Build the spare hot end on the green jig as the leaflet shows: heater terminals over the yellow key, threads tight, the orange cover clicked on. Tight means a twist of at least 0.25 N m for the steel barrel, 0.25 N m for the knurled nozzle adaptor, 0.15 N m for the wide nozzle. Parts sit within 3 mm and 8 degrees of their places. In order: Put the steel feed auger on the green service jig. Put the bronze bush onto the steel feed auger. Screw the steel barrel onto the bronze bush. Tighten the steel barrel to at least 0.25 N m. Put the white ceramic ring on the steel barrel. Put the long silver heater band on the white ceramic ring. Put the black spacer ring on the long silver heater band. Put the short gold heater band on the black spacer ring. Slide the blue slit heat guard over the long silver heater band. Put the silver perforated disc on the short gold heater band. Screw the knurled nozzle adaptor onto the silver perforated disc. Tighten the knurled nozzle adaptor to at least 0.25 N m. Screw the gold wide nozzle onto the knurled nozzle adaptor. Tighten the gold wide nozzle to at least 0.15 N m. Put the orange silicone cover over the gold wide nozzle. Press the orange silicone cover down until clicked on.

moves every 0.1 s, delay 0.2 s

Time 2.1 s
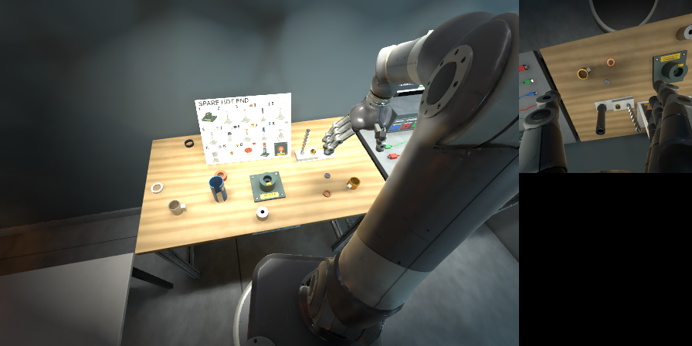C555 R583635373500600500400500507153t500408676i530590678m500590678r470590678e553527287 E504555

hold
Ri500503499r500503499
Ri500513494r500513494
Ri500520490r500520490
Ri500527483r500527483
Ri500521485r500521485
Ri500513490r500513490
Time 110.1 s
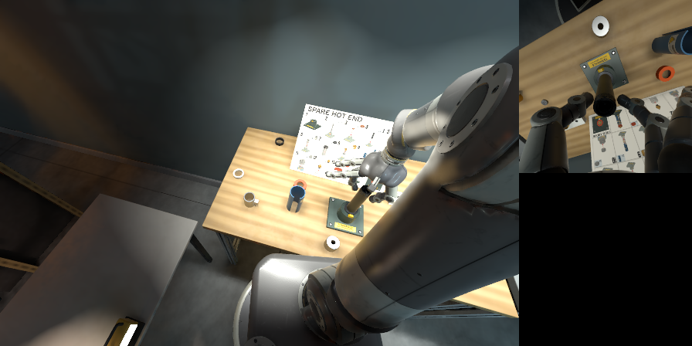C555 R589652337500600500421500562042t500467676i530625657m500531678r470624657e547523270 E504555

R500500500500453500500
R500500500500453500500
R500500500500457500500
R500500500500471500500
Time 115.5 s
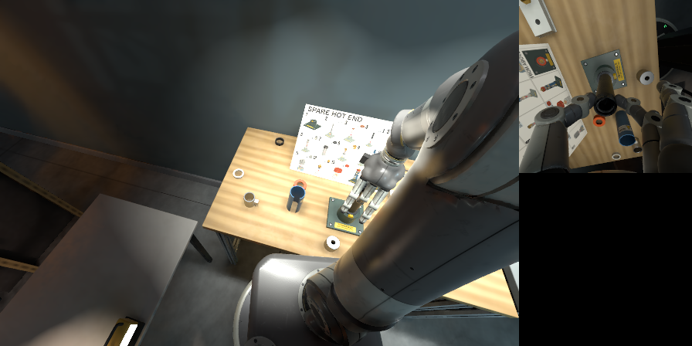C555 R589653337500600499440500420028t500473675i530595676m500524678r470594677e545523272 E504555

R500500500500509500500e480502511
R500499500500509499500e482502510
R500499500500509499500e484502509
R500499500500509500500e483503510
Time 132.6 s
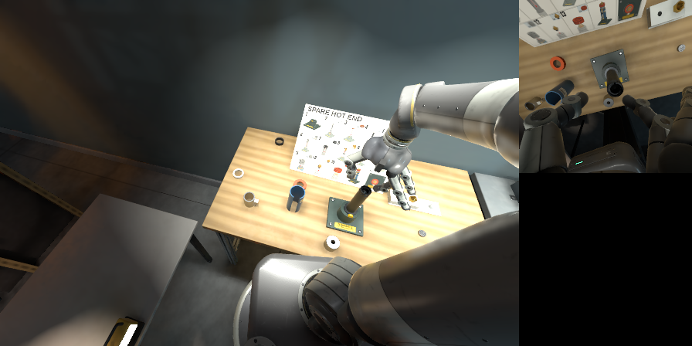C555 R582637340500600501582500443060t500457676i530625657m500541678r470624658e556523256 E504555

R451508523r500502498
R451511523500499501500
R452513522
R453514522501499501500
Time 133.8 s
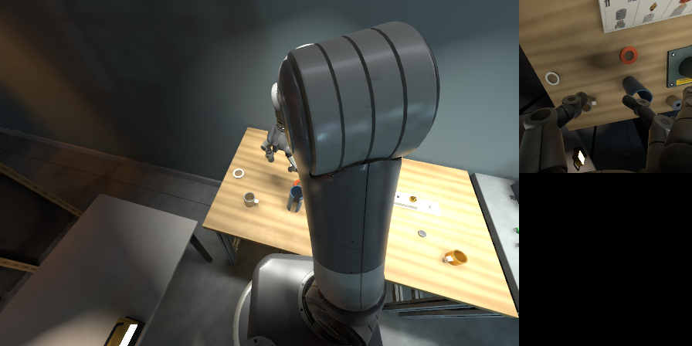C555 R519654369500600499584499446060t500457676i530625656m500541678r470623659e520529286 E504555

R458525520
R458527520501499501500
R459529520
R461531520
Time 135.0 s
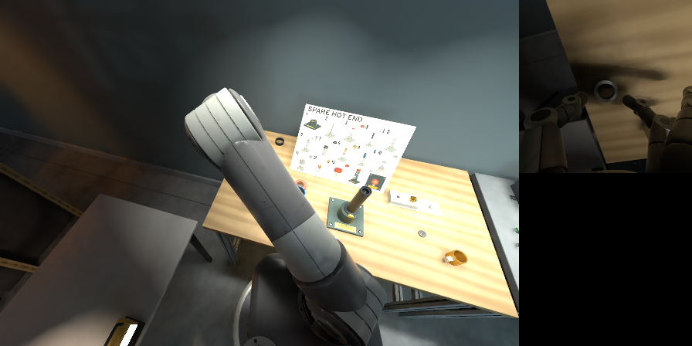C555 R477690389500600500585500448060t500457676i530625656m500541678r470623659e488560312 E504555

R500500501
R500503501500499500500
R501509501
R501512501
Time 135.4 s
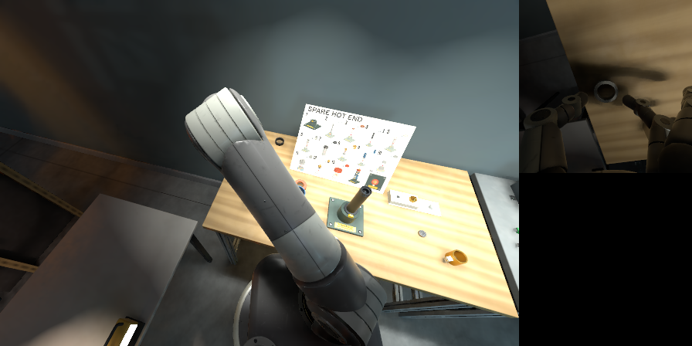C555 R477690389500600500585500448060t500457676i530625656m500541678r470623659e488560312 E504555

R501511500
R500509500
R500508500
R500506500
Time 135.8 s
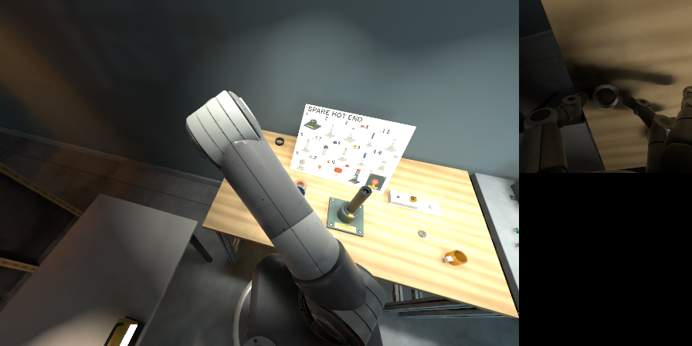C555 R477695389500600500586500449060t500457676i530625656m500541678r470623659e488562314 E504555

R500503500500499500500
hold
hold
Rt500505500m500496501r500502498
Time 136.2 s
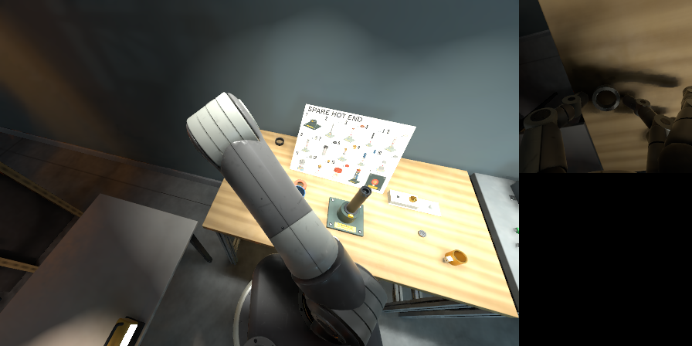C555 R477697390500600500586500449060t500457676i530625656m500541677r470623659e487564315 E504555

hold
hold
R500501500t500505500m500495500
Rt500505500m500495500
Rt500505500m500495500
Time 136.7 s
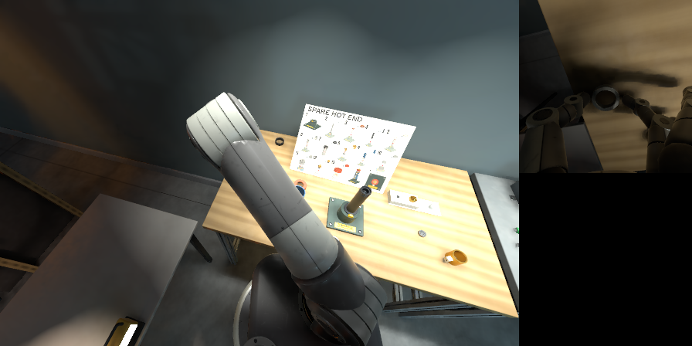C555 R477697389500600500586500449056t500461676i530625656m500540678r470622659e487564315 E504555

Rt500505500m500495500
Rt500505500m500495500
Rt500501500m500499500
Rt500503499i500498502m500493498r500502498
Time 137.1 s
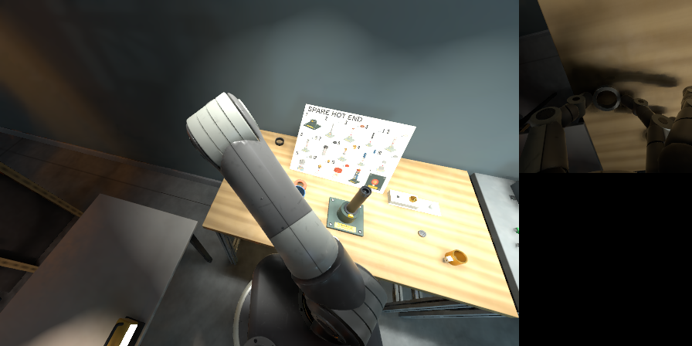C555 R477697389500600500586500449049t500466676i530625656m500538678r470622660e487564315 E504555

Rt500506498i500493506m500488497r500498502
Rt500508498i500493506m500485497r500494505
Ri500492506r500492506
Rt500508498i500492506m500486497r500492506
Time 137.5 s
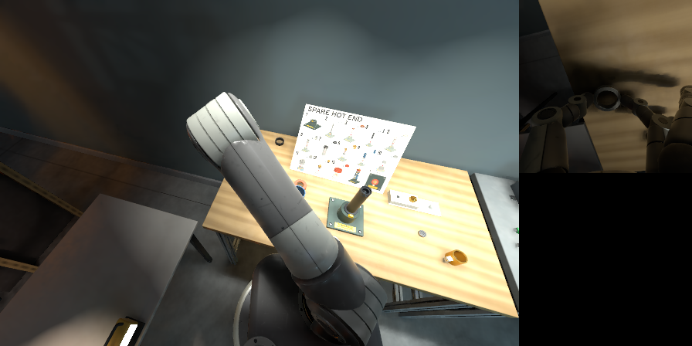C555 R477697389500600500586500449046t500468675i530621660m500536678r470620661e487564315 E504555

Ri500492506r500494504
Ri500492505
Ri500492505
R500499499i500492505r500503498
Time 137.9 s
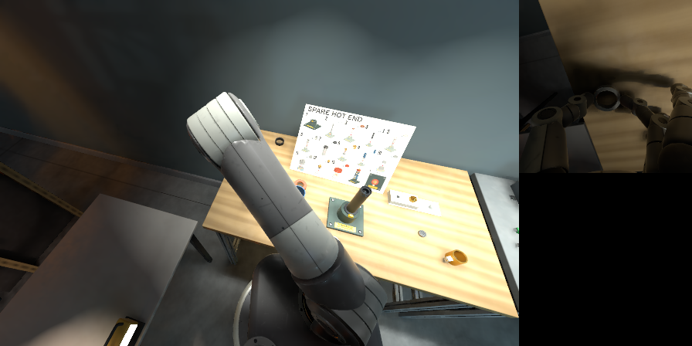C555 R477697389500600500586500449045t500468676i530612667m500536678r470607671e487564315 E504555

R500495499i500492505
R500490500i500492504
R501486500
R504480498i500495502r500503498
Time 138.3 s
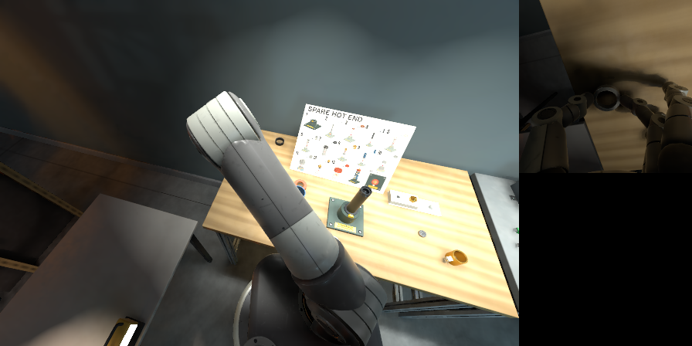C555 R477695389500600500586500449045t500468676i530602673m500535678r470605672e487563314 E504555

R510470495
R518463492
R526461488
R532463485
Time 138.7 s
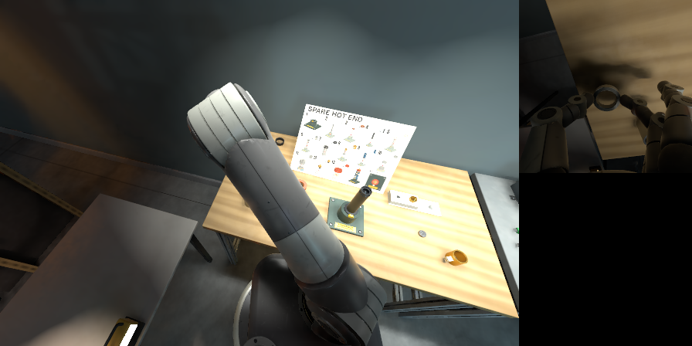C555 R480684388500600500586501449045t500468676i530596676m500535678r470606672e490557310 E504555

R536466483499501499500
R539469482
R540472481
R542474480
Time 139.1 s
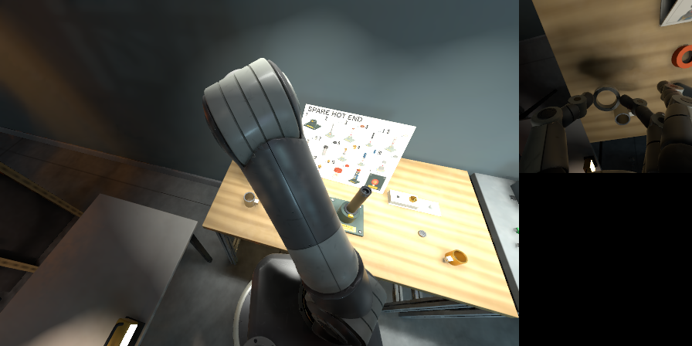C555 R495668381500600501586501449045t500468676i530596676m500535678r470606672e500544301 E504555

R543475480
R543477480
R544479480
R545480479
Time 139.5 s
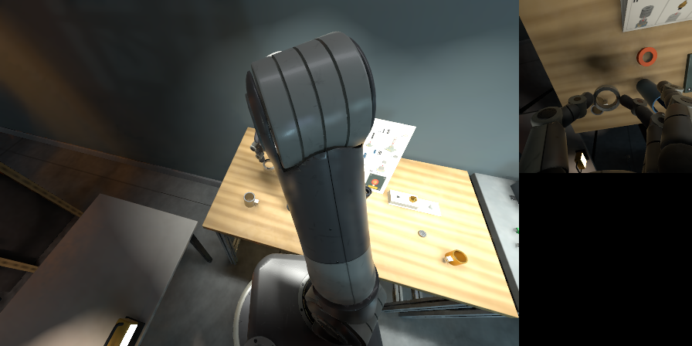C555 R513657372500600501586501449045t500468676i530596676m500535678r470606672e513533291 E504555

R545481479
R545482479
R545483479
R546484479
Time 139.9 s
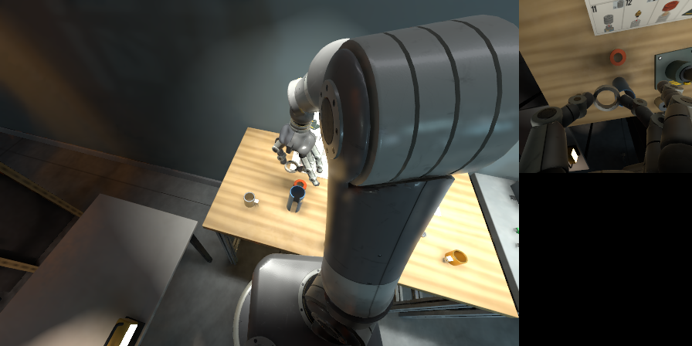C555 R533648363499600501586501449045t500468676i530596676m500535678r470606672e527526281 E504555

R547485478
R547487479
R547488478499501499500
R547490478
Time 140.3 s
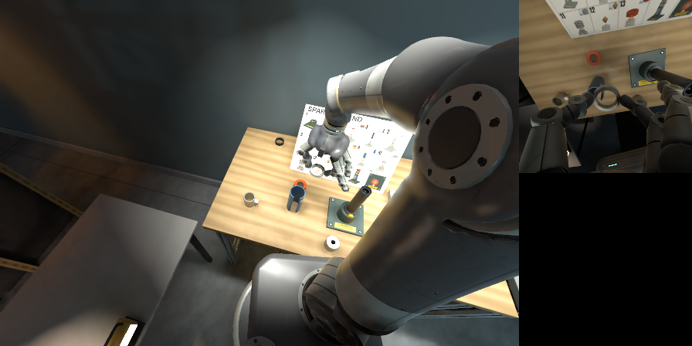C555 R551642355499600501586501449045t500468676i530596676m500535678r470606672e542523269 E504555

R547492478e523501479
R547495479e519502482
R545500479
R538505483
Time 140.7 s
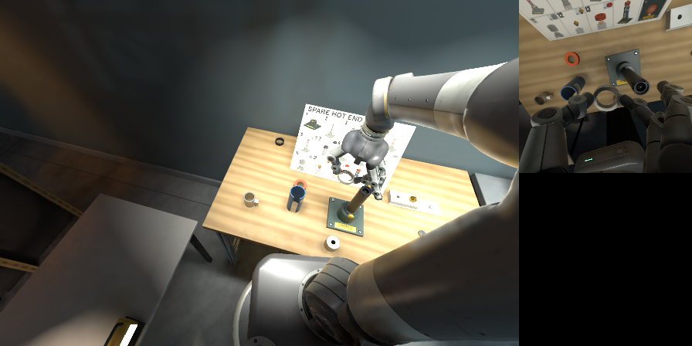C555 R574637344499600500586501448045t500468676i530596676m500535678r470606672e554523259 E504555

R524509489
R513509495
R505507498
R501504500
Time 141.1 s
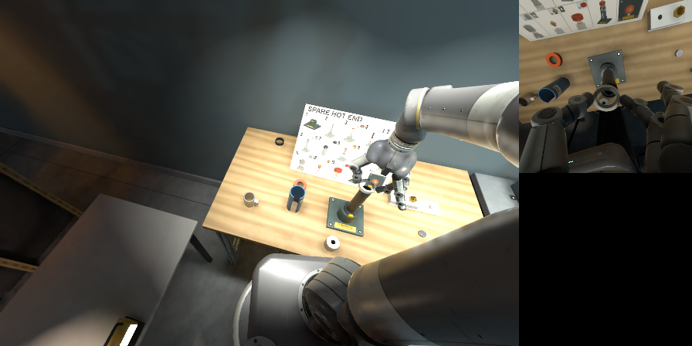C555 R588640337499600500585500448045t500468676i530596676m500535678r470606672e556523256 E504555

hold
hold
hold
R501503500502500500500
R502507501503500500500
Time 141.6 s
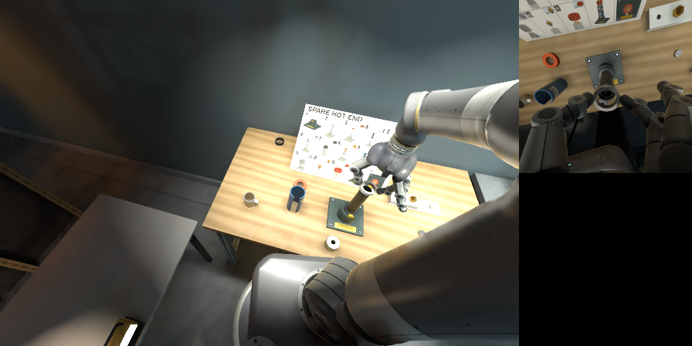C555 R589641337500600500585500448045t500468676i530596676m500535678r470606672e554523259 E504555

R502508500
R501508501501500500500
R500511501
R500516500
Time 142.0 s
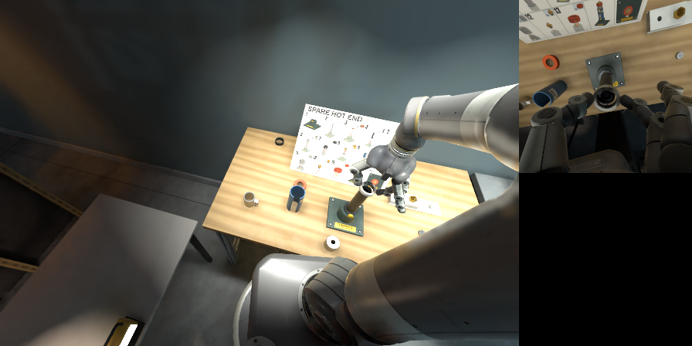C555 R589644337500600502585501448045t500468676i530596676m500535678r470606672e554523259 E504555

R499523500
R500530501
R501533501e475508546
R501533500
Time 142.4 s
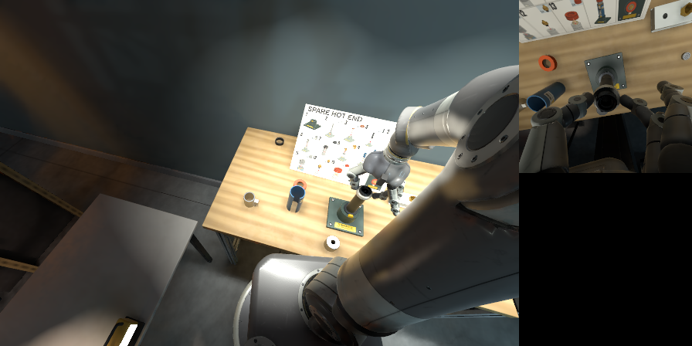C555 R589651337500600503585501448045t500467676i530596676m500535678r470606672e546523269 E504555

R500532499t500507499i500499501m500487498
R498529500t500506499m500489498
R498522500m500488498
R499525499
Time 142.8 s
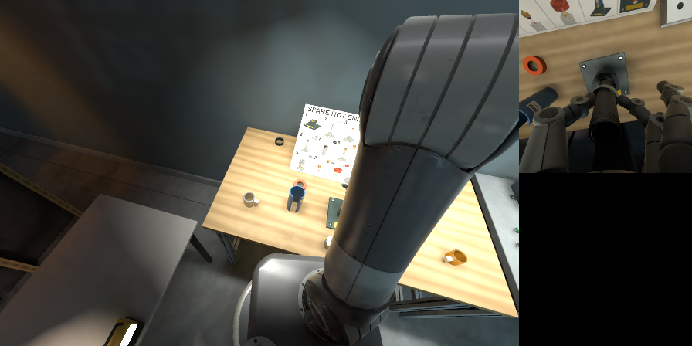C555 R590666337500600502585501448036t500472674i530596676m500531677r470606672e538527289 E504555

R500519499
hold
hold
R499508499498500499500t500503501m500488498r500502499
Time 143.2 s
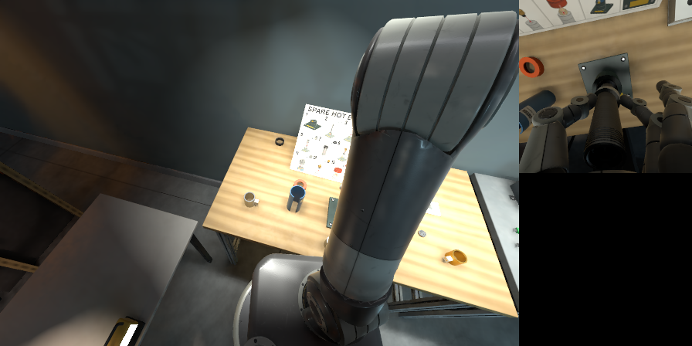C555 R590670338499600504585503448037t500474672i530595677m500534678r470606672e539529293 E504555

R499505499t500501500m500496499r500501500
R499502499t500499500m500501500
R499501499t500498500m500502500
R500500499t500497500m500503500
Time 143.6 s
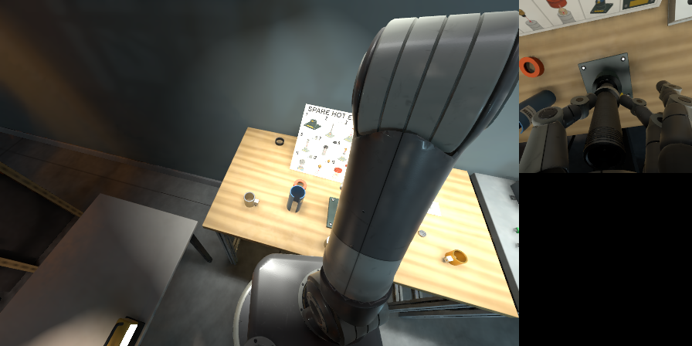C555 R590669338499600504585503448038t500474673i530595677m500535678r470607671e539528292 E504555

Rt500495500m500504500
Rt500485502i500515492m500507500r500508494
Rt500481503i500522487m500504500r500507495
Rt500483503i500521486r500513490
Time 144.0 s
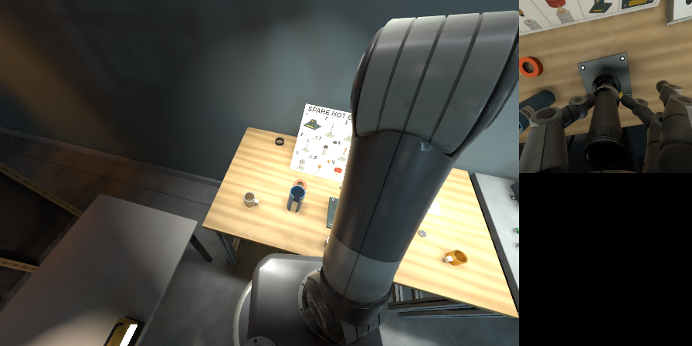C555 R590669337499600503585502448044t500471672i530595677m500538678r470606672e538528292 E504555

R499500500t500493501i500514490m500501500
Rt500499501i500509492
R500493500t500502500i500506495r500506495
R500483500r500505496
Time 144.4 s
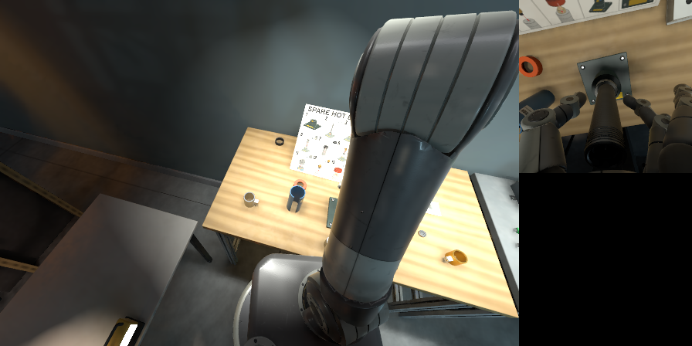C555 R589669337500600503585502448065t500454675i530618662m500542678r470613667e538528292 E504555

R500470500t500501500r500505496
R500460500i500504496r500512490
R500458500500499500500
R499463499499497500500i500504496r500507493
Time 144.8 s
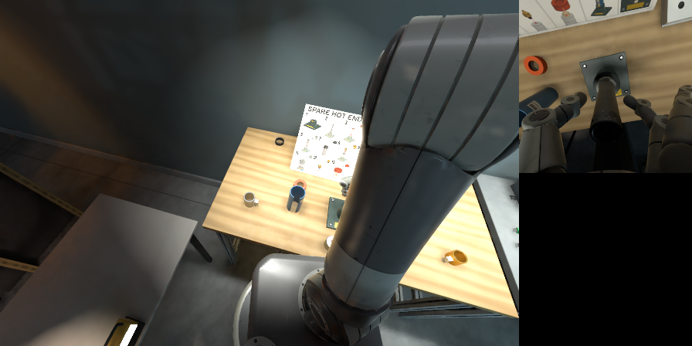C555 R589662337500600503585502448064t500455675i530622660m500542678r470615665e539525283 E504555

R500464500499496501500r500502498e534499455
R499462501499487500500r500502498e527502461
R496459500499474500500r500504496e515503469
R491458501499466500500r500504496e504502477
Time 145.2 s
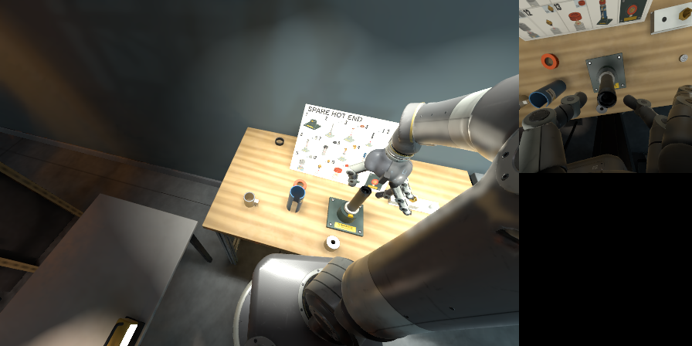C555 R589647337500600503587502450064t500455676i530621660m500542678r470623659e554523260 E504555

R485460502499464500500e498501484
R478464504499464500500r500503497e493500489
R471469505499464500500r500503497e493500493
R465477506499465500500e499500495
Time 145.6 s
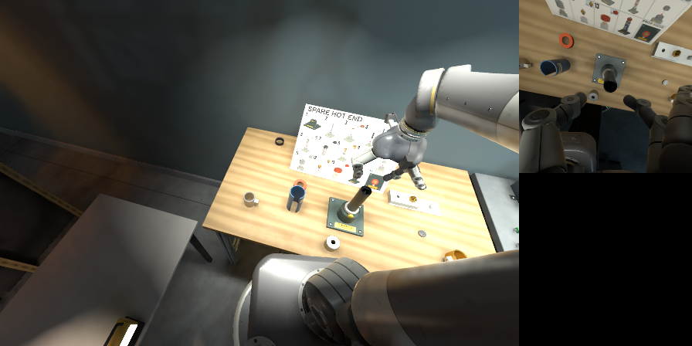C555 R585626338499600503600501495064t500455676i530622660m500542678r470622660e558524247 E504555

R461485506499465500500e498500498
R459492507499464500500e496499502
R457498507499464500500r500503497
R457504507500465500500
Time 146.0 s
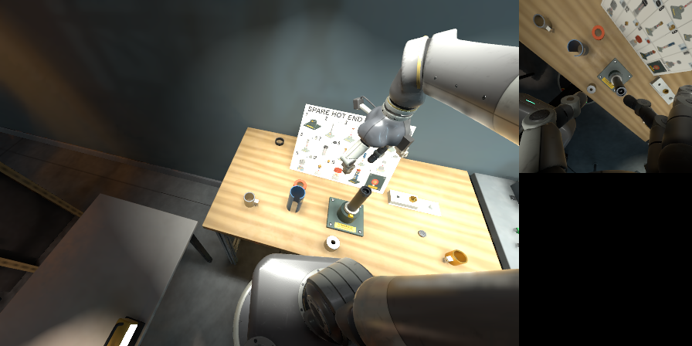C555 R571616340499600502587500549064t500455676i530622660m500542678r470621660e557524243 E504555

R459508506500466500500
R459511506500466500500r500503497
R460514506500465501500
R462517506500465501500r500503497
